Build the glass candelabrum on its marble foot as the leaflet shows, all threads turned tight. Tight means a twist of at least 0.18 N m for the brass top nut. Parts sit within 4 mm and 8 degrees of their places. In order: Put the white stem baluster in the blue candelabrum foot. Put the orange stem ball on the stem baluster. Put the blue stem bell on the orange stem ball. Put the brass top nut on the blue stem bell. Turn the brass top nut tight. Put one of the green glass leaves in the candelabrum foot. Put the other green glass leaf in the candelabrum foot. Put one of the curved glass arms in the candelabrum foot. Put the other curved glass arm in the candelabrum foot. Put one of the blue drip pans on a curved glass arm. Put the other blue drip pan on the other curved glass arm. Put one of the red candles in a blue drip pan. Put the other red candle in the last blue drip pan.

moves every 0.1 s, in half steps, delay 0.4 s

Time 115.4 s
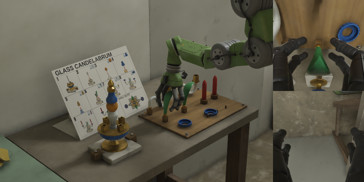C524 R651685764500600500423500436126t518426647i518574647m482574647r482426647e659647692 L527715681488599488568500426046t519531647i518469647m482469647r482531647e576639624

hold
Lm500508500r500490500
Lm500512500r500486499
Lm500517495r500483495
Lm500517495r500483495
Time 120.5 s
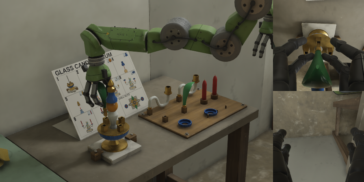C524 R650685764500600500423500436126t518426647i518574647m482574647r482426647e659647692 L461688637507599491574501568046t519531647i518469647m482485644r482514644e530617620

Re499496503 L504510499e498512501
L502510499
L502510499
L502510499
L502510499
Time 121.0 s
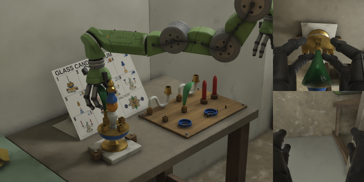C524 R650685764500600500423500436126t518426647i518574647m482574647r482426647e659647692 L461691638507599490573502568046t519531647i518469647m482485644r482514644e530620620

L504510499
L504508499
L504508499
L502506499
hold
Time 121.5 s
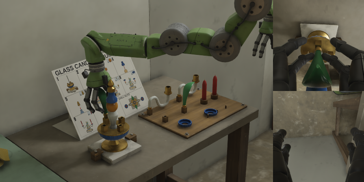C524 R650685764500600500423500436126t518426647i518574647m482574647r482426647e659647691 L461694638507599490573502568046t519531647i518469647m482485644r482514644e530622620

hold
hold
hold
hold
hold
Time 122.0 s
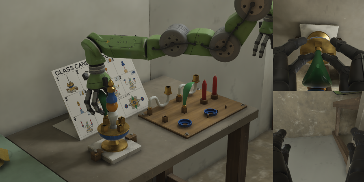C524 R650685764500600500423500436126t518426647i518574647m482574647r482426647e659647691 L461696638507599490573502568046t519531647i518469647m482485644r482514644e530623620

L503500497
hold
L502500499
hold
L502500499m500513495r500487495
Lm500506498r500494498
Lm500499500r500501500
Lt500501500i500499500
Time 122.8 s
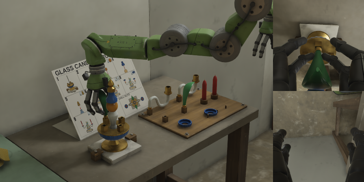C524 R650685764500600500423500436126t518426647i518574647m482574647r482426647e659647691 L461696637507599490573502568046t519531647i518469647m482485644r482514644e530623620

Lt500503500i500497500m500499500r500501500
Lt500504500i500496500m500498500r500502500
Lt500502500i500498500
Lt500499500i500501500m500497500r500503500
Lt500497500i500503500m500490502r500511502
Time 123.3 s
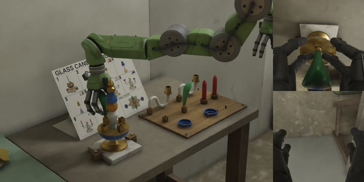C524 R650685764500600500423500436126t518426647i518574647m482574647r482426647e659647691 L461696638507599490573502568047t519532647i518468647m482483644r482516644e530623620

Lm500490502r500512502
L502496499m500491502r500510502
hold
hold
Lr500502500
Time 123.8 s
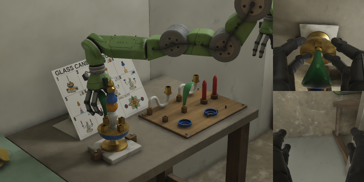C524 R650685764500600500423500436126t518426647i518574647m482574647r482426647e659647691 L461696638507599490573502568049t519532647i518467647m482476645r482523645e530623620

Lm500499500
L502492499r500501500
L502478499
L502460499
L503438497
L504416499
L505400502500502500500
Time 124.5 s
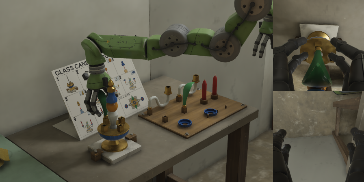C524 R650685764500600500423500436126t518426647i518574647m482574647r482426647e659647691 L461695638507599490573502568047t519532647i518468647m482469647r482531646e530623620

L512396511500506500500
L522404522502512499500
L534418537501520497500
L549432551499528498500
L560448562500534500500
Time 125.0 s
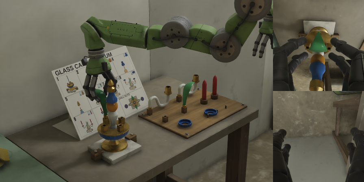C524 R650685764500600500423500436126t518426647i518574647m482574647r482426647e659647691 L461678638506599490574502568047t519531647i518468647m482469647r482531646e531614620

L565466566500538500500
L569480565501538497500
L570490562501538497500
L570498560499538498500
L571504558499538498500
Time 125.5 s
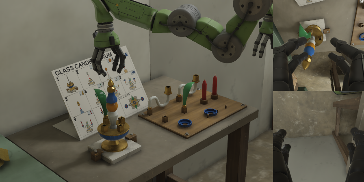C524 R650685764500600500423500436126t518426647i518574647m482574647r482426647e659647691 L471658648503599490586503552047t519531647i518468647m482469647r482531646e539607624

L573510557499538498500
L575514557500538500500
L575518552500538500500
L575520550499538498500
L577526550497538499500
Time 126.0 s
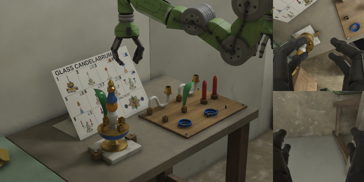C524 R650685764500600500423500436126t518426647i518574647m482574647r482426647e659647691 L488656665499599489598503519047t519531647i518468647m482469647r482531646e551608628

L576530548497538499500
L579534545497538499500
L580536542497538499500
L581540539497538499500
L581546539497538499500
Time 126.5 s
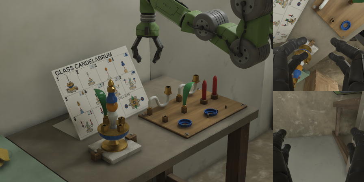C524 R651685764500600500423500436126t518426647i518574647m482574647r482426647e659647692 L510662681495599488598503481047t519531647i518468647m482469647r482531646e564616632

L583552537497536499500
L582560535497536499500
L578566530497534499500
L571574526498530501500
L555580519498524501500
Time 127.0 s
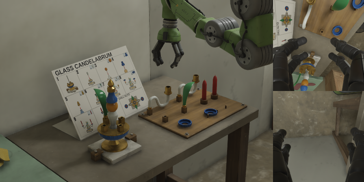C524 R651685764500600500423500436126t518426647i518574647m482574647r482426647e659647692 L528671692491599488587502451047t519531647i518468647m482469647r482531646e572622633

L533584510500514500500
L514588504502506499500
L504590499502502499500
L501586497
L499572496
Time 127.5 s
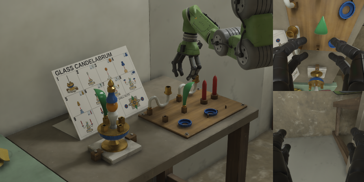C524 R651685764500600500423500436126t518426647i518574647m482574647r482426647e659647692 L547690700487598487570500429047t519531647i518468647m482469647r482531646e579631634

L499554496
L499536496
L499520498
L499508498
hold
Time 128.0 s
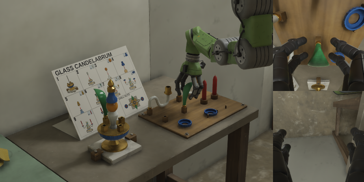C524 R650685764500600500423500436126t518426647i518574647m482574647r482426647e659647692 L549713701487598487568499427047t519531647i518468647m482469647r482531646e579641635

hold
hold
hold
hold
L499500496
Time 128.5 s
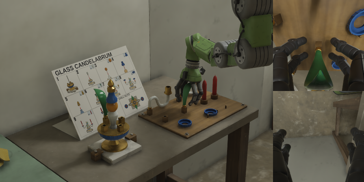C524 R651685764500600500423500436126t518426647i518574647m482574647r482426647e659647692 L549718701487598488568500427047t519531647i518468647m482469647r482531646e579642635

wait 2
L499498496
hold
Lm500505500r500495500
Lm500509502r500491502
Lm500517496r500483496
Lm500517495r500483495
Lm500517494r500483494
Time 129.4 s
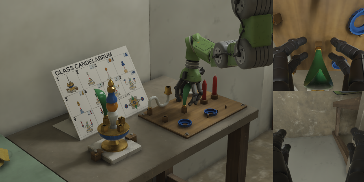C524 R651685764500600500423500436126t518426647i518574647m482574647r482426647e659647692 L549718700487598488568500427047t519531647i518468647m482469647r482531646e579642635

Lm500516493r500484493
Lm500516493r500484493
hold
hold
hold
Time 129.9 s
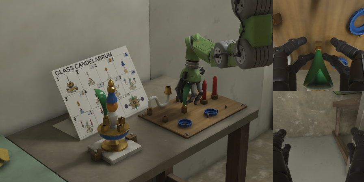C524 R651685764500600500423500436126t518426647i518574647m482574647r482426647e659647692 L549718700487598488568500427047t519531647i518468647m482485644r482515644e579642635

L501482497
L501462497
L501438497
L499420496
L493410492499504498500
L485412480499510498500
L471416459499520498500e498484471
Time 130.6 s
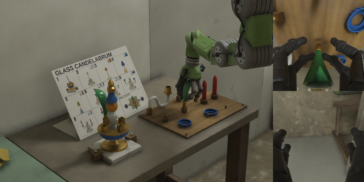C524 R651685764500600499423500436126t518426647i518574647m482574647r482426647e659647692 L549713700487598488568500427047t519531647i518468647m482485644r482515644e580641634

L456422441499528498500e498500458
L445434428499534498500
L441448423499538498500
L441458421497540499500
L441466421498540501500
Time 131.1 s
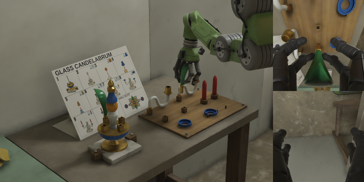C524 R651685764500600499423499436126t518426647i518574647m482574647r482426647e659647692 L545691695487599491560500420047t519531647i518468647m482485644r482515644e580635630

L439470422498540501500
L441474421497540499500
L441478423499540498500
L441482421499540498500
L441484421497538499500
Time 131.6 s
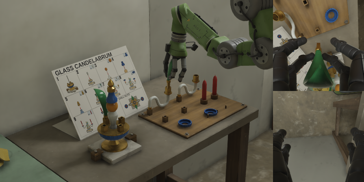C524 R651685764500600499423500436126t518426647i518574647m482574647r482426647e659647692 L530679676485599496529501404047t519531647i518468647m482485644r482515644e580635617

L441486423498538501500
L441488423498538501500
L441490423497540499500
L441492423497540499500
L441492423500538500500
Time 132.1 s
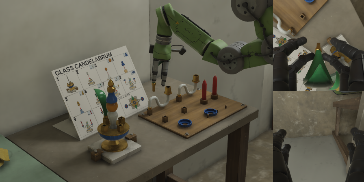C524 R650685764500600500423500436126t518426647i518574647m482574647r482426647e659647692 L513673654487599502490501401047t519531647i518468647m482485644r482515644e579637610

L442496425500538500500
L444498424497540499500
L445502426497538499500
L445504428498536501500
L452508436498532501500e462496488
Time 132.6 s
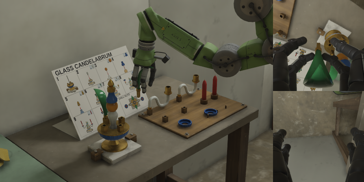C524 R650685764500600500423500436126t518426647i518574647m482574647r482426647e659647692 L499672636490599506459501409047t519531647i518468647m482485644r482515644e573638608

L461512448498526501500e471496489
L475522464499518503500
L486536479499512503500
L495546491
L499552498
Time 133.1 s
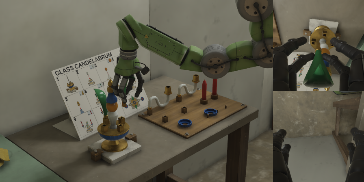C524 R650685764500600500423500436126t518426647i518574647m482574647r482426647e659647692 L485673618494600508432501427047t519531647i518468647m482485644r482515644e561638605

L502542499
L502528499
hold
L502502499
L502498499
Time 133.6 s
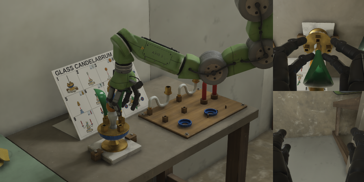C524 R650685764500600500423500436126t518426647i518574647m482574647r482426647e659647692 L482685614494600508426500433047t519531647i518468647m482485644r482515644e560644604

hold
hold
hold
L502498499
L503498501
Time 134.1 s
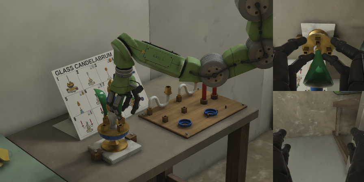C524 R650685764500600500423500436126t518426647i518574647m482574647r482426647e659647692 L482687614493599508426500432047t519531647i518468647m482485644r482515644e560645604

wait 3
L502500499
L502506499503500501500
L502510499
L501510497
L502510499
L502510499
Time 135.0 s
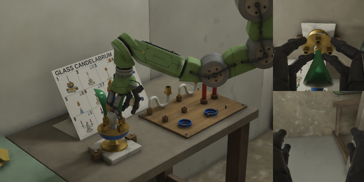C524 R650685764500600500423500436126t518426647i518574647m482574647r482426647e659647692 L482687615493599508426500432047t519531647i518468647m482485644r482515644e560645604

L502510499
L502510499
L502510499
L501510497
L501510497
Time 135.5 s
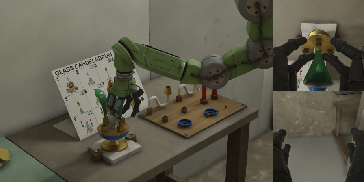C524 R650685764500600500423500436126t518426647i518574647m482574647r482426647e659647692 L482690615493599509426501432047t519531647i518468647m482485644r482515644e561647604

L502510499
L502510499
L502510499
L502508499
hold
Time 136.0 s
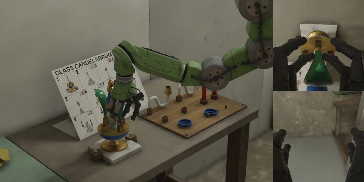C524 R650685764500600500423500436126t518426647i518574647m482574647r482426647e659647692 L482693615493599509426501432047t519531647i518468647m482485644r482515644e561648604

hold
hold
Lm500508497r500492497
Lm500501500r500499500
Lt500501500i500499500m500499500r500501500
Lt500502500i500498500m500499500r500501500
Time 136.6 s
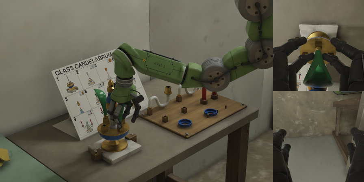C524 R650685764500600500423500436126t518426647i518574647m482574647r482426647e659647692 L482696615493599509426500432047t519531647i518468647m482485644r482515644e562649604

Lt500503500i500497500m500498500r500502500
Lt500502500
L503498497t500499500i500501500
L507486491t500497500i500502500m500493501r500507501
L514472485m500489502r500511502
L523452475i500502500m500489502r500511502
L531438468
L536426462
L537422460m500498500r500502500
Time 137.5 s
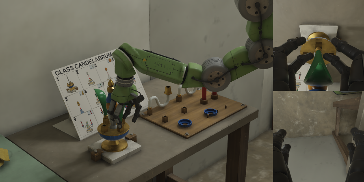C524 R650685764500600500423500436126t518426647i518574647m482574647r482426647e659647692 L482695614493599509426501432050t519533647i518467647m482481645r482519644e562649603

L533428467499496498500
L527440480499494498500
L516454499499488498500
L507468519499482498500
Re500498500 L498482543499476498500e491492511
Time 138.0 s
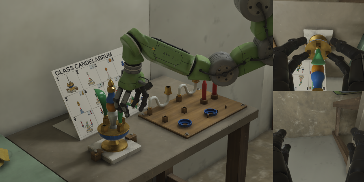C524 R650685764500600500423500436126t518426647i518574647m482574647r482426647e659647692 L490679606492599509426500432046t519531647i518469647m482470647r482530646e567642601

L495494559499470498500e489500517
L491502573497464499500e488500519
L492508579497462499500e489498523
L494516580500462500500e489500523
L497520582500462500500e491502524
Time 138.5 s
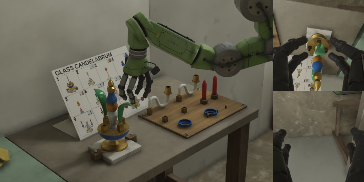C524 R650685764500600500423500436126t518426647i518574647m482574647r482426647e659647692 L493668609491599507436500423046t519531647i518469647m482469647r482531646e569636602

L499524583501464502500e490504527
L501526582501464502500e491504529
L505530583501462502500
L508530584501462502500
L512534583499462503500
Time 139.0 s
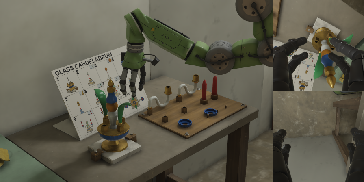C524 R650685764500600500423500436126t518426647i518574647m482574647r482426647e659646692 L491671629491600502466499406046t519531647i518469647m482469647r482531646e566635608

L516534581499462504500
L520536582501464504500
L524538581501464504500
L528540581501462504500
L530540581502462506500
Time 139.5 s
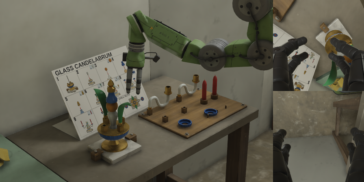C524 R650685764500600500423500436126t518426647i518574647m482574647r482426647e659646692 L492679651490599497499497400046t519531647i518469647m482469646r482531646e563636616

L535542581502464506500
L538546580502464506500
L541548577502464506500
L545550573502464506500
L541548564501470504500
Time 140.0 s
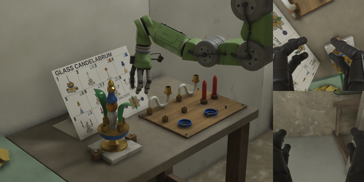C524 R650685764500600500423500436126t518426647i518574647m482574647r482426647e659646691 L498690673488599492534497406046t519531647i518469647m482469646r482531646e562636626

L534544550501476504500
L523544530501484504500
L512542515
L503534503503498501500
L501522497
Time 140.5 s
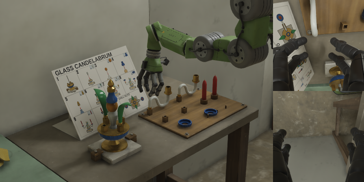C524 R650685764500600500423500436126t518426647i518574647m482574647r482426647e659646691 L508703693487598488561498421046t519531647i518469647m482469646r482531646e562636639

L501510496
hold
hold
Lt500497499i500504499m500503500r500498500
Lt500494500i500506499m500505500r500495500
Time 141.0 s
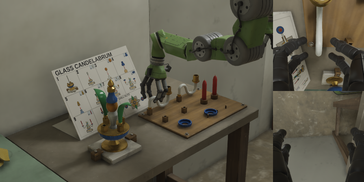C524 R651685764500600500423500436126t518426647i518574647m482574647r482426647e659646691 L511713698486598487568500426046t519531647i518469647m482469646r482531646e562638643

L499500498i500506500
Lt500495500i500505500m500505500r500496500
Lt500495500i500505500m500505500r500496500
L501498497t500495500i500505500m500505500r500496500
Lt500495500i500505500m500505500r500496500
Lt500495500i500505500m500505500r500496500
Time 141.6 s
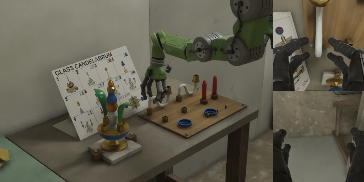C524 R651685764500600500423500436126t518426647i518574647m482574647r482426647e659646691 L511713698486598488567500426036t519526647i518474646m482473646r482527646e562638642

Lt500495500i500505500m500505500r500496500
Lt500495500i500505500m500505500r500496500
Lt500495500i500505500m500505500r500496500
Lt500495500i500505500m500505500r500496500
Lt500499500i500505500m500505500r500496500
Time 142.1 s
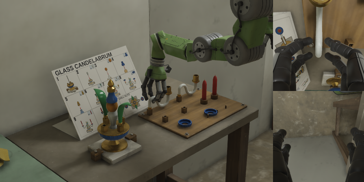C524 R651685764500600500423500436126t518426647i518574647m482574647r482426647e659646691 L511713698486598488567500426021t519518647i518481647m482480646r482522646e562638642

Li500500499m500502500r500496501
Lt500500499i500500499m500500499r500496500
Lr500495500
Lt500495498i500507498m500507498r500494498
Lt500486495i500519492m500520492r500483492
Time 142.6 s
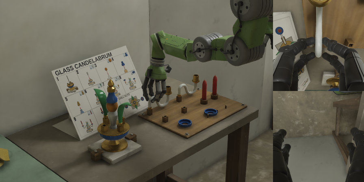C524 R651685764500600500423500436126t518426647i518574647m482574647r482426647e659646691 L511713698486598488567500426011t519513647i518486647m482487647r482516646e562638642

Lt500479490i500529484m500530484r500473484
Lt500478488i500531482m500532481r500470482
Lm500531482
Lt500479489
hold
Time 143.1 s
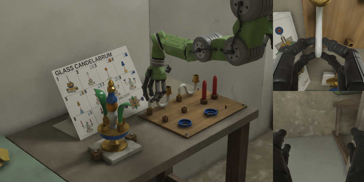C524 R651685764500600500423500436126t518426647i518574647m482574647r482426647e659646691 L511713698486598487567500426009t519512646i518487646m482488646r482512647e562638642

hold
L502482499
L502464499
L499444498500502500500
L494436496499504498500
L474434492499516498500
L452436485500532500500
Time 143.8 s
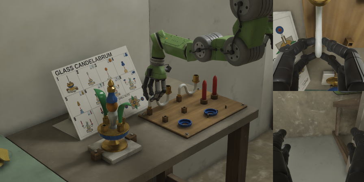C524 R650685764500600500423500436126t518426647i518574647m482574647r482426647e659646691 L511711698486598488567500426007t519511646i518488646m482489646r482511646e562638642

L430430476500550500500
L415422468499564498500
L406418461499572498500
L408418456500578500500
L413420450500580500500
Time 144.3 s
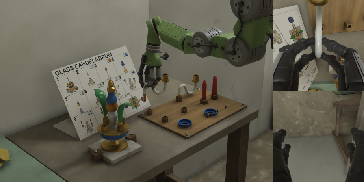C524 R651685764500600499423500436126t518426647i518574647m482574647r482426647e659646691 L504695697484598490554500416007t519511646i518488646m482489646r482511646e561633641

L420426445500580500500
L427430443500580500500
L432434439500578500500
L439438434498578501500
L446442430498580501500
